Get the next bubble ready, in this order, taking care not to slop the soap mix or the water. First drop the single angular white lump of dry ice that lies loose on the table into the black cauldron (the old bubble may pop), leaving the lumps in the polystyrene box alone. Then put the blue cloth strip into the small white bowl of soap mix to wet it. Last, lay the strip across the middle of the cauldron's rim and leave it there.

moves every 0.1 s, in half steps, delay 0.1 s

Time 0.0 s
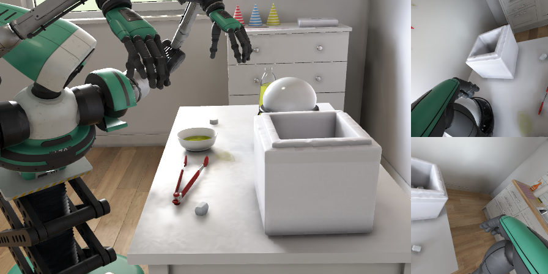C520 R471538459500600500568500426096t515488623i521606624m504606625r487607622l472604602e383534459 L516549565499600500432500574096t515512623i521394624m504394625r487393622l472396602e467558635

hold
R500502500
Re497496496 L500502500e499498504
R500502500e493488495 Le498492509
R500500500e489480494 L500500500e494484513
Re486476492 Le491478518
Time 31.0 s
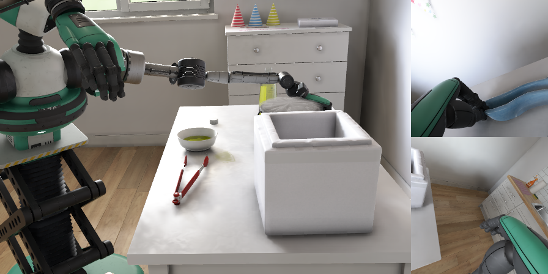C520 R452539442500600500567500426096t515488623i521606624m504606625r487607622l472604602e357521447 L605622610519597486403517482000t514458625i525452625m506450627r490459558l479460553e488570609

Ll500499499
L500504500r499499499
Lr499498499l500499499
hold
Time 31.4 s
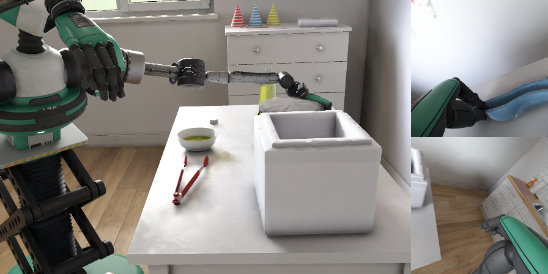C520 R452539442500600500567500426096t515488623i521606624m504606625r487607622l472604602e357521447 L605622610519597486403517482000t514458625i525452625m506450627r490459556l478459551e488570608

hold
hold
L500506500
hold
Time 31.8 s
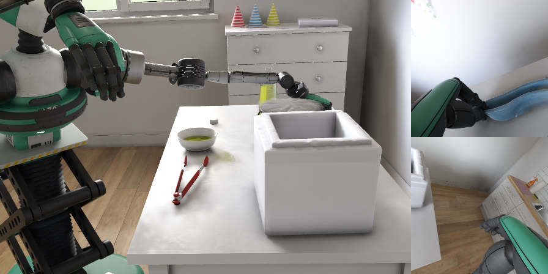C520 R452539442500600500567500426096t515488623i521606624m504606625r487607622l472604602e357521447 L605622610520597486403517482000t514458625i525452625m506450627r490457556l478458551e488570608

hold
hold
hold
hold
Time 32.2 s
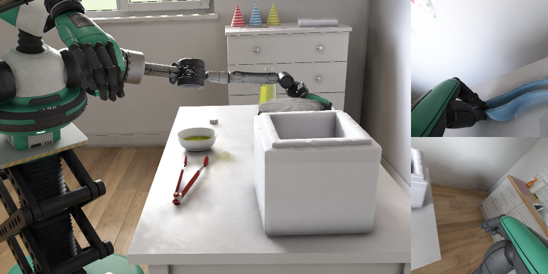C520 R452539442500600500567500426096t515488623i521606624m504606625r487607622l472604602e357521447 L605622610520597486403517482000t514458625i525452625m506450627r490457556l478458551e488570608

L500508500
hold
hold
hold
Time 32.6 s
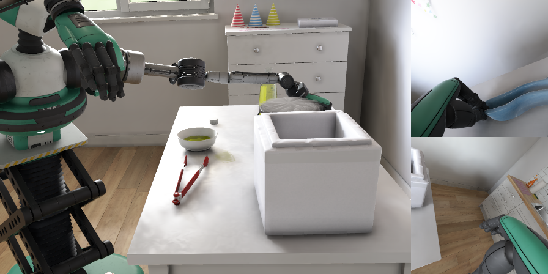C520 R452539442500600500567500426096t515488623i521606624m504606625r487607622l472604602e357521447 L605622610520597486403517481000t514458625i525452625m506450627r490457556l478458551e488570608

hold
hold
hold
hold
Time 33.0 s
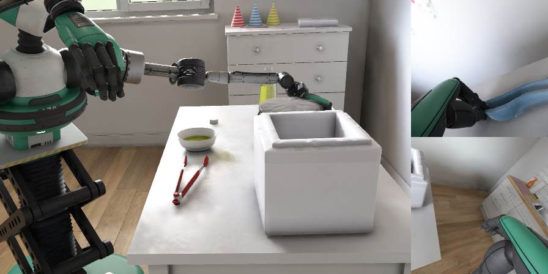C520 R452539442500600500567500426096t515488623i521606624m504606625r487607622l472604602e357521447 L605622610520597486403517481000t514458625i525452625m506450627r490457556l478458551e488570608

hold
hold
hold
hold
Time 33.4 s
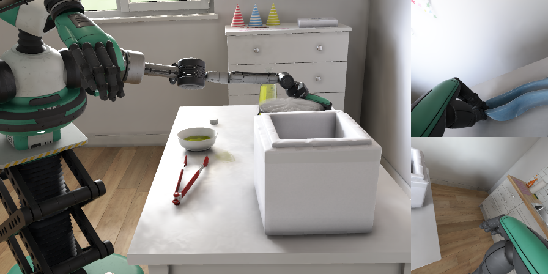C520 R452539442500600500567500426096t515488623i521606624m504606625r487607622l472604602e357521447 L605622610520597486403517481000t514458625i525452625m506450627r490457556l478458551e488570608

hold
hold
hold
hold
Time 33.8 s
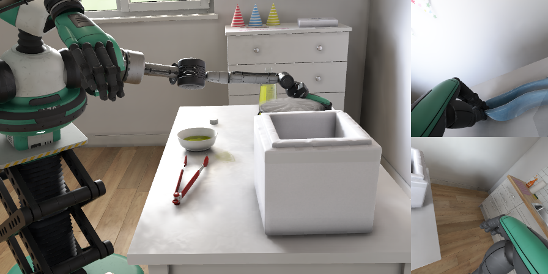C520 R452539442500600500567500426096t515488623i521606624m504606625r487607622l472604602e357521447 L605622610520597486403517481000t514458625i525452625m506450627r490457556l478458551e488570608

hold
hold
hold
hold
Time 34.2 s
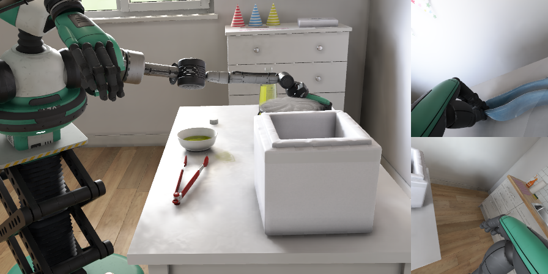C520 R452539442500600500567500426096t515488623i521606624m504606625r487607622l472604602e357521447 L605622610520597486403517482000t514458625i525452625m506450627r490457556l478458551e488570608

hold
hold
hold
hold
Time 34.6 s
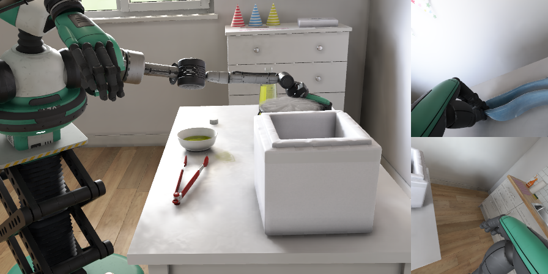C520 R452539442500600500567500426096t515488623i521606624m504606625r487607622l472604602e357521447 L605622610520597486403517482000t514458625i525452625m506450627r490457556l478458551e488570608

hold
hold
hold
hold
